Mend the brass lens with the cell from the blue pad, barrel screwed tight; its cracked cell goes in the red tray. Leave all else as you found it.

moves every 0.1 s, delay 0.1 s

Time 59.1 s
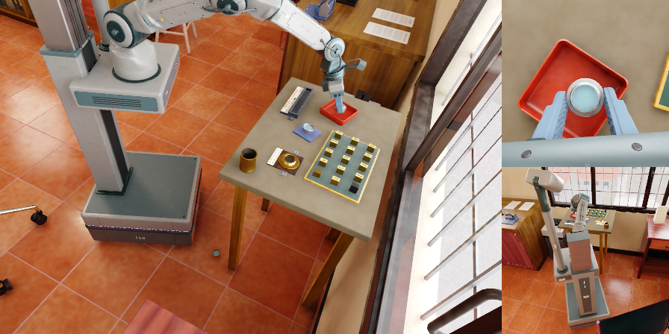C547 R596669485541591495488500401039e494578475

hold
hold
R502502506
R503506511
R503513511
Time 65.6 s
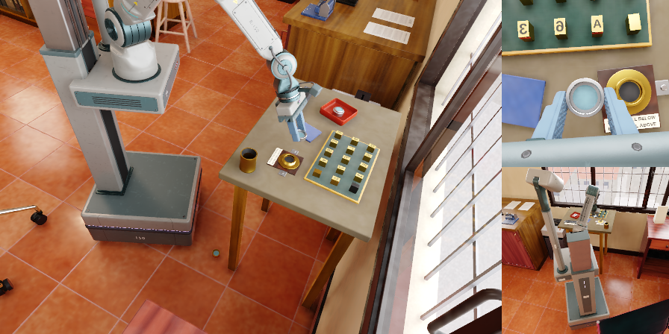C547 R552663434539590480453500412040e465553460

R483515470500506500500
R491517482
R496515492499502500500
R499509499
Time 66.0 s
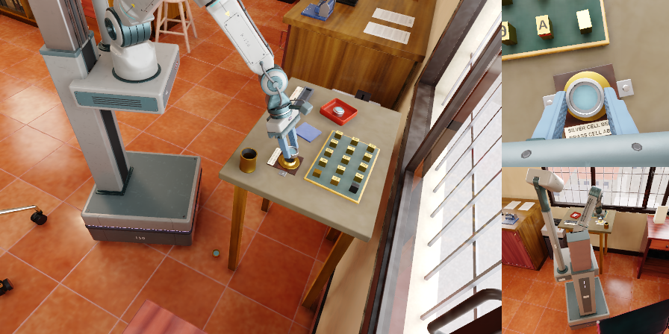C547 R547669423537590477447501415040e463556455

hold
hold
hold
R500502500
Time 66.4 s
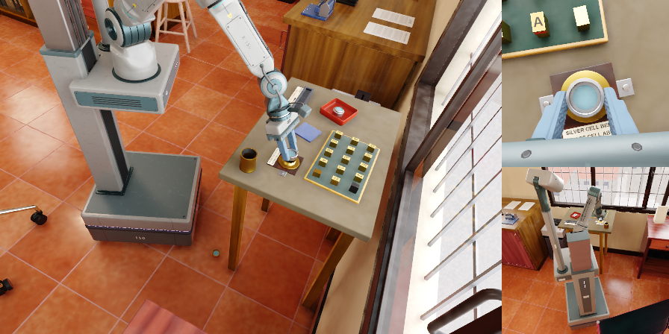C547 R547671423537590476446500416040e465556456

R500504500
R500505500
R500505500
R500505500
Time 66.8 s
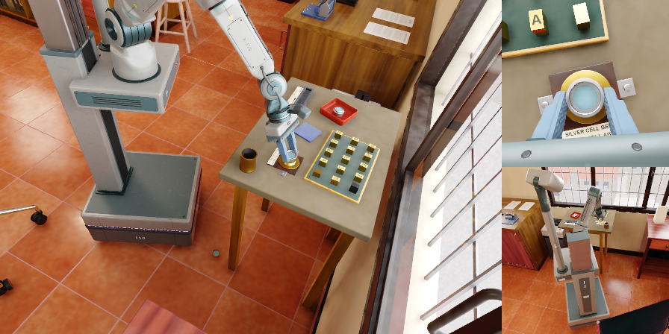C547 R547672423537590477446500416040e466557456

R500504500
hold
hold
R500502500500500500519
hold
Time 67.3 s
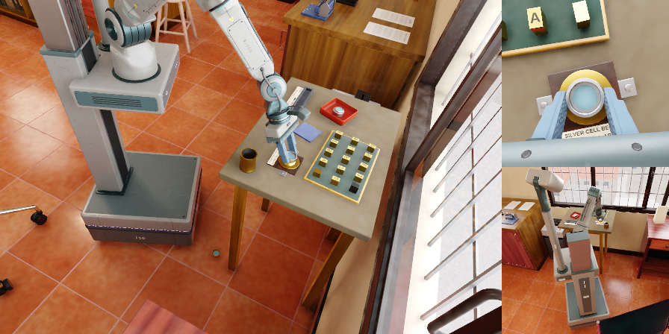C547 R547673423537590477446500416040e467558456

hold
hold
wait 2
R499495500
R499490500
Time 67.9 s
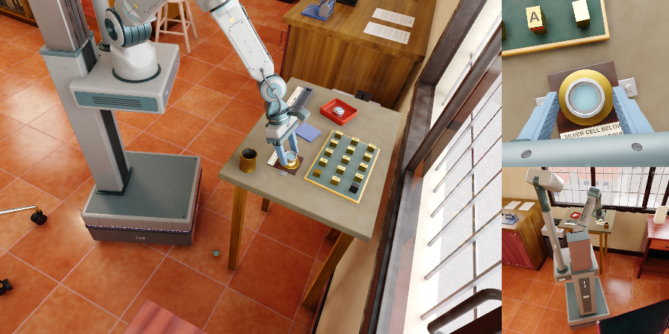C547 R547674423537590477446500416059e467558456

R500484500
R500479500
R498469500
R493460499501501500500
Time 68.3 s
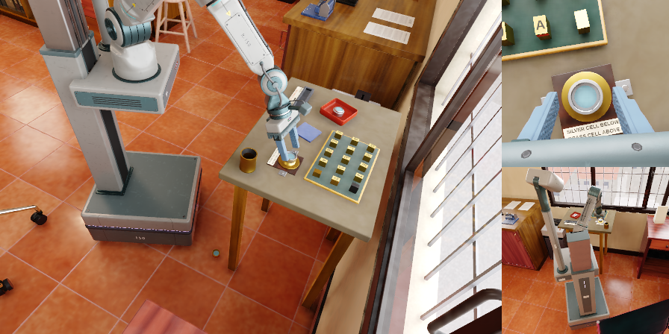C547 R547668423537590476446500416059e463555456

R483456499501502500500
R471460498501504500503
R459473498501506501500
R451487497501507501503
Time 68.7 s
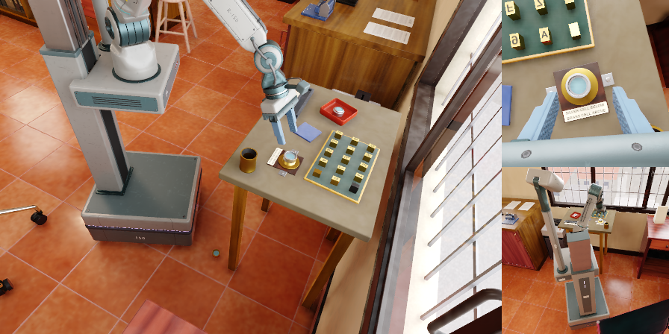C547 R539650422537590476444501417061e451546458

R446496496500508500500
R445499496500509500500
R445502497501509501500
R445504496501508501500
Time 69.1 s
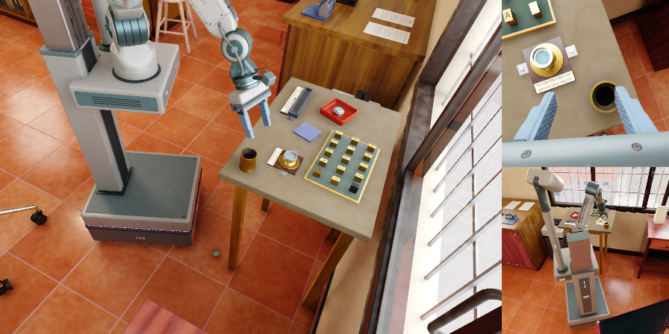C547 R517647420533590472434501424064e438537465

R445507496500509501500
R446509497500509500503
R447512497500509500500
R447514496500510501500
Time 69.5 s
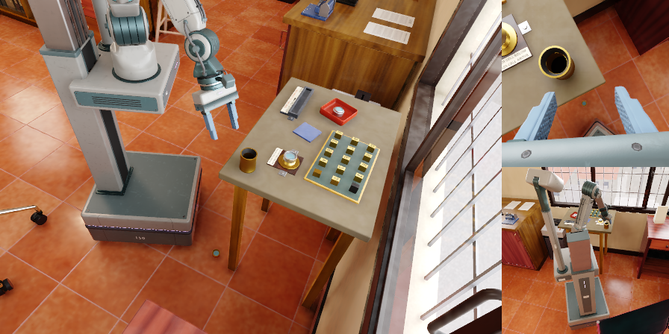C547 R494650417529590469425501433067e429532471

R449516497500510501500
R453516498500509500500
R464513498500507500500
R477508498500505500500
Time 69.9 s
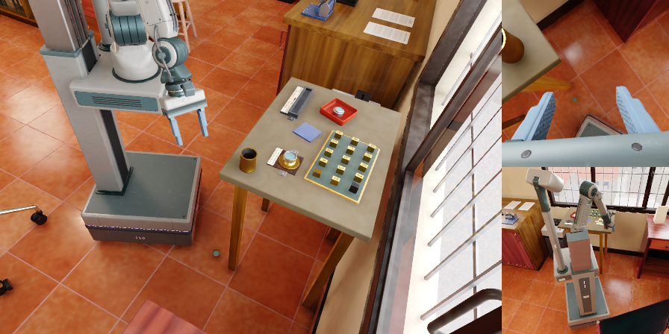C547 R472656415524590465417501445067e427531474

R489504499
hold
hold
hold
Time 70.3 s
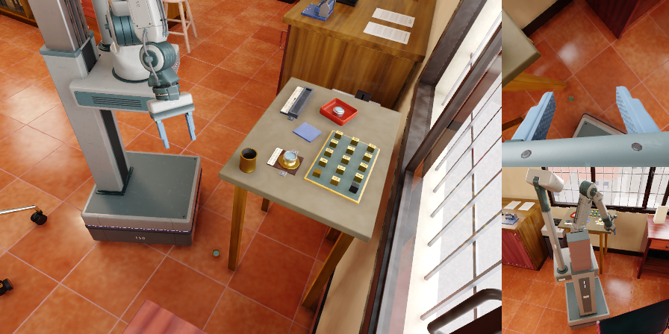C547 R466659414523590464414501448067e428531475

hold
B499500500
B491500500
B476500500
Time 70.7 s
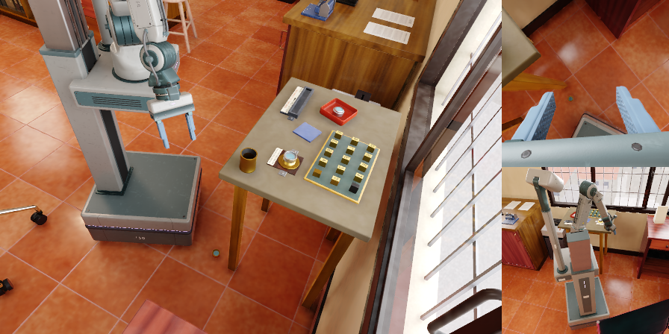C547 R466659414523590464414501448067e428531475

B461500500
B451500501
B448500501
B453500501
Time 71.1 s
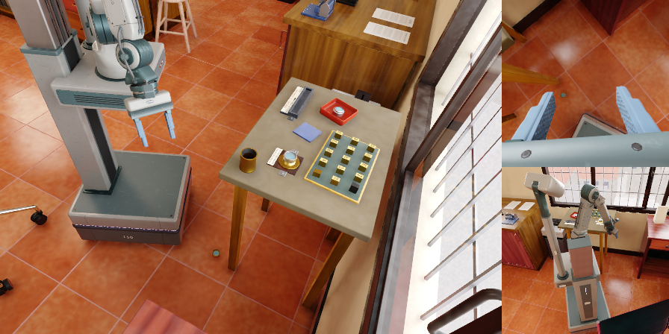C547 R449659415523590464414501448067e413531475

B465500500
B481500500
hold
hold
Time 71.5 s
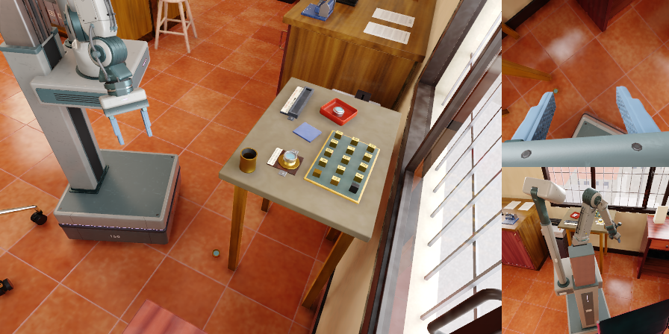C547 R435658415523590464415501448067e397531475

hold
hold
hold
hold
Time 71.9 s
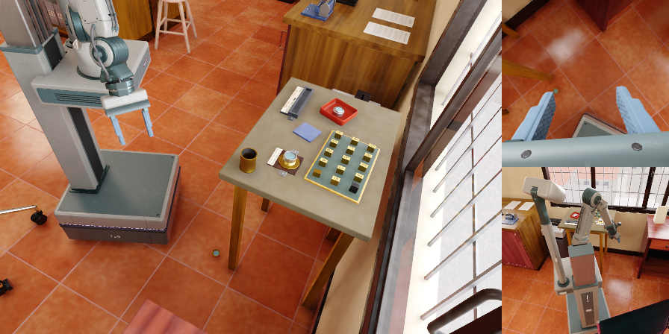C547 R436659415523590464415501448067e398531475

hold
R500502500
R500505500e500505500
R500509500e498510500
R500512500e498513501
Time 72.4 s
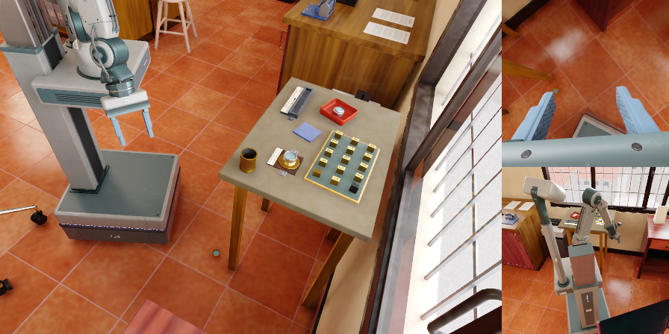C547 R436660415523590464415501448067e398531475

R501515500e500515501
R500518500e500519500
R500522500e502521500
R500525501e505523499
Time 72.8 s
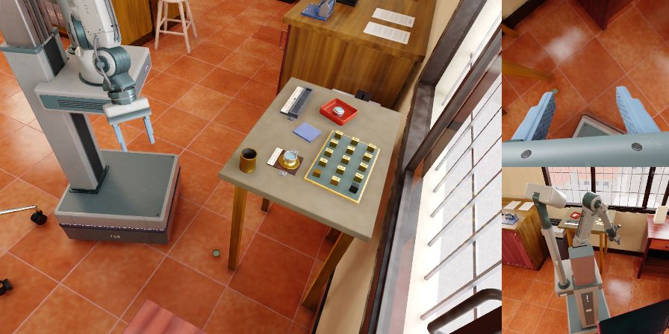C547 R436666415523590464415501448067e398538475

R500527501e509524498
R500524500e505522499
R500521500e501521500
R500520500e500520501
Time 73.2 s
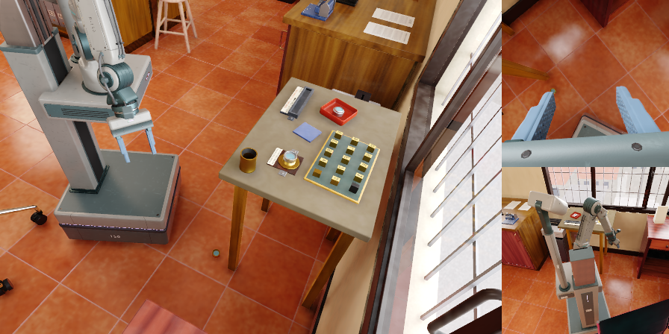C547 R436677415523591464415501448067e401548474

R500520500e500521500
R500519500e498520501
R500520500e499520501
R500521500e501521500
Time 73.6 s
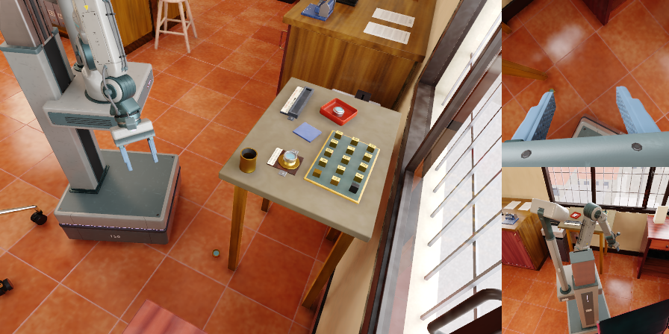C547 R436686415523590464415501448067e400557475

R500521500e500521500
R500521500e500521500
R500521500e499521500
R500520500e498521500
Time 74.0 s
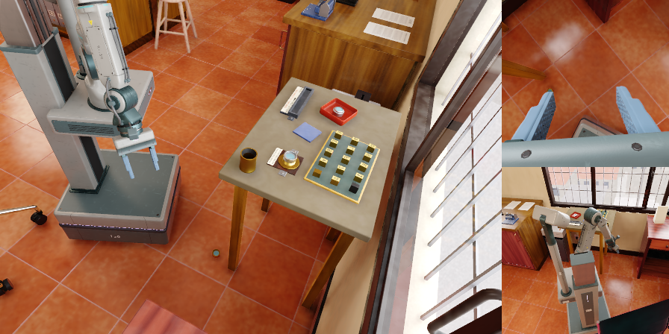C547 R436695415523590464415501448067e401566475

R500521500e501521500
R500521500e501521500
R500521500e500521500
R500519500e498520501
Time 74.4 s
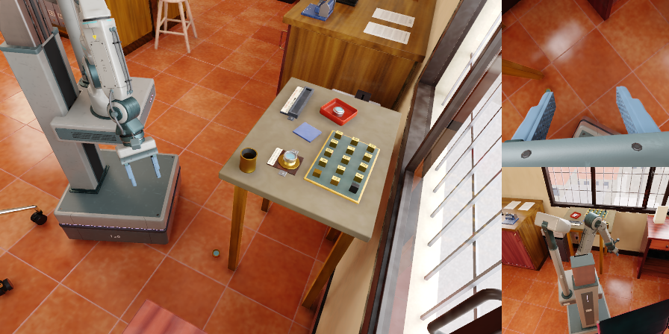C547 R436704415523590464415501448067e401575475

R500521500e501521500
R500521500e501521500
R500521500e500521500
R500519500e498520501
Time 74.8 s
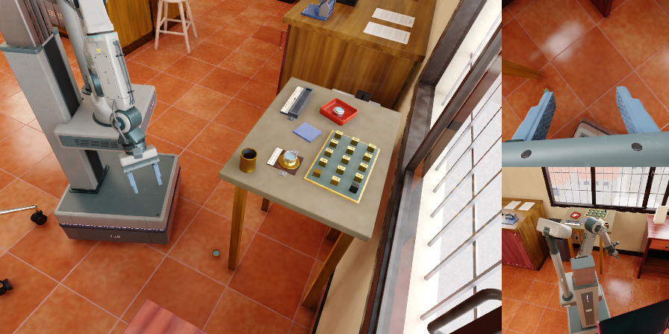C547 R436713415523590464415501448067e401584475

R500521500e500521500
R500521500e499521500
R500521500e499521500
R500521500e500521500
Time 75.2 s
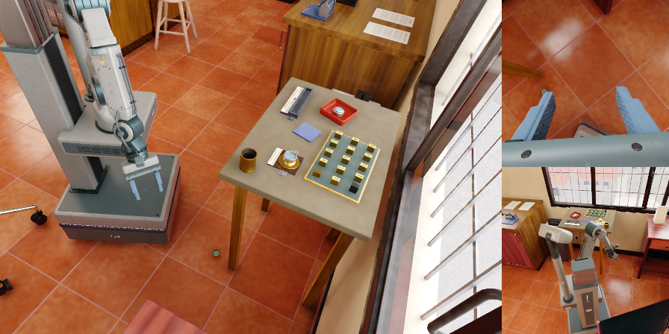C547 R436722415523591464415501448067e400593475

R500522500e501521500
R500521500e500521500
R500520500e499520500
R500521500e500521500
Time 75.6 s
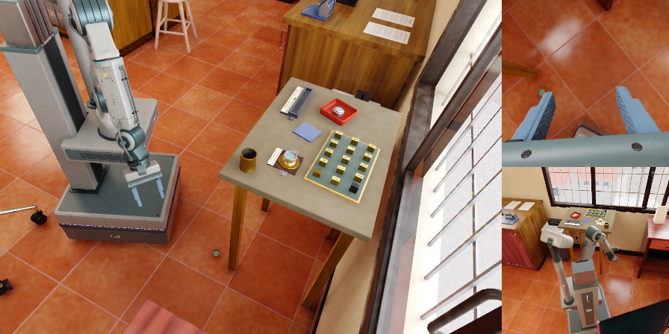C547 R436731415523590464415501448067e400602475

R500521500e500521500
R500520501e500521501
R500520500e500520501
R500521500e501521500
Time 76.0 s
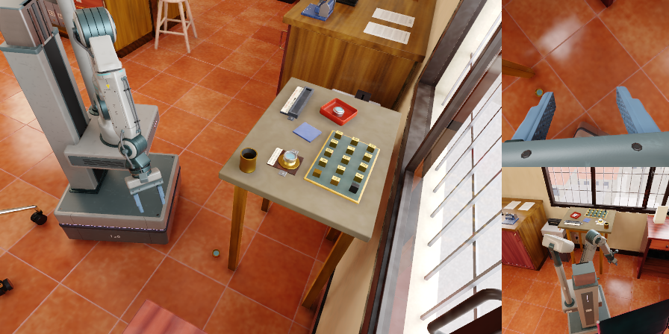C547 R436740415523590464415501448067e400611475

R500521500e500521500
R500519500e497520500
R500517500e494519501
R500514500e491518502
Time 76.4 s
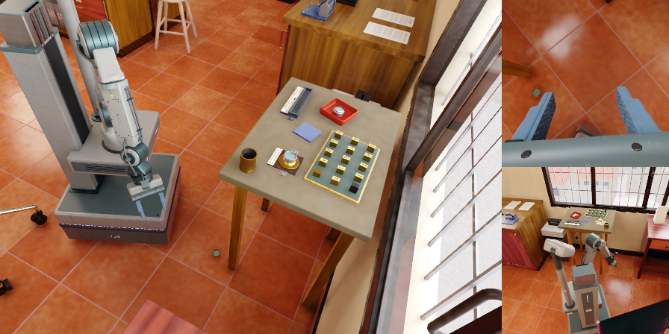C547 R436749415523590464415501448067e400620475

R500511500e494513501
R500507500e498508500
hold
hold
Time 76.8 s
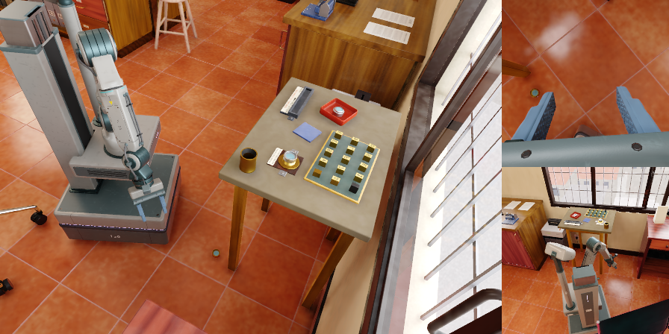C547 R436753415523590464415501448067e398625475

hold
R500501500
hold
hold
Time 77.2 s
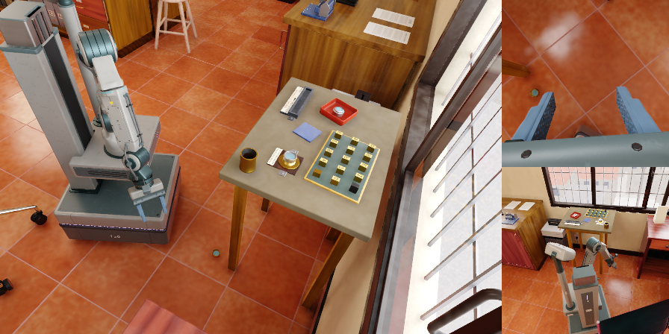C547 R436754415523590464415501448067e398626475

R503505502500499500500
R507513505500497500500
R514524509501495500500e536511492
R519533512500493500500e547518489
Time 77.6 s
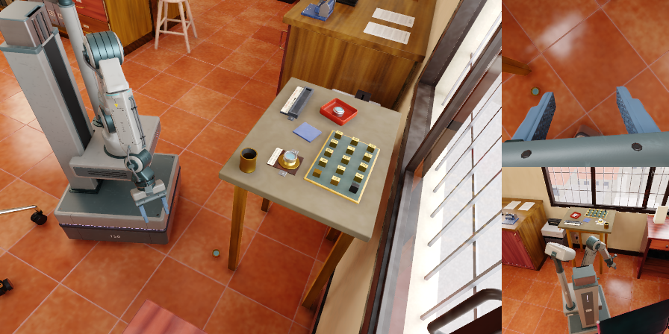C547 R438757417524591465416501446067e402627475

R523541514500492501500
R525545516500491501500
R526547517500490500500
R526547518500490500500
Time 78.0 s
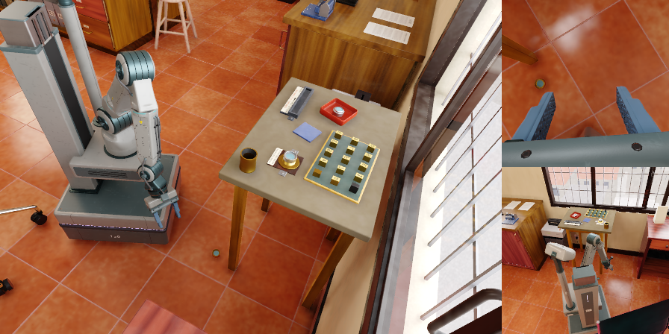C547 R448775423527591469424501436067e425637470

R527547517500490500500e550542492
R527547517499490500500e546544495
R527547518499490500500
R527547518500490499500
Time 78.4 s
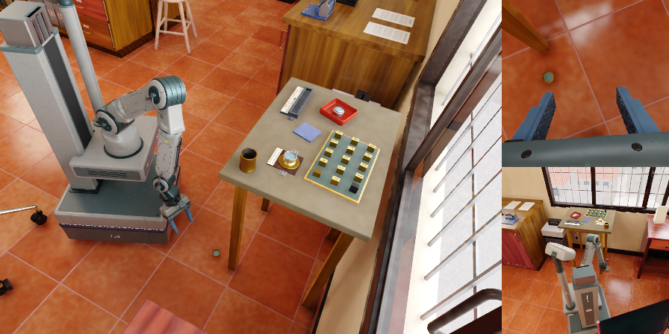C547 R459796431532591473434500425067e447655468

R527547517500490499500
R526547517499491499500
R526546517499491499500e535552520
R525546515499491499500e532553524
